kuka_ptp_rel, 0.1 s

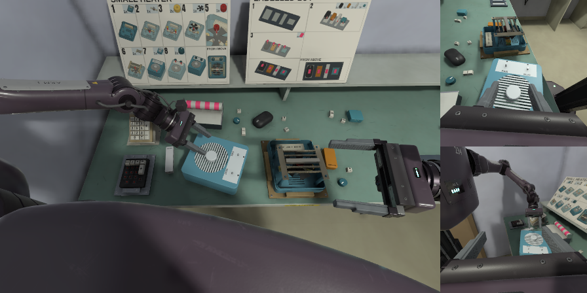R joints -44 68 43 131 -54 54 -139, 310 -167 363, -4 98 -21, 100 6 5, 110. L joints 89 67 -120 107 -28 30 -135, 426 147 158, 0 -77 -64, -100 0 0, 58. Torso joints 807. Base. Camera 118 18 701, 49 12 -86, 24 -97 0

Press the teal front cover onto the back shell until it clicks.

R: PTP_REL {A1 -0.04, A2 -0.08, A3 0.08, A4 0.04, A5 -0.09, A6 0.01, A7 -0.05}
L: PTP_REL {A1 0.02, A2 0.04, A3 0.00, A4 0.08, A5 -0.01, A6 -0.05, A7 0.00}
SET_base({forward 0.1, left -0.3, turn_left 0.00})
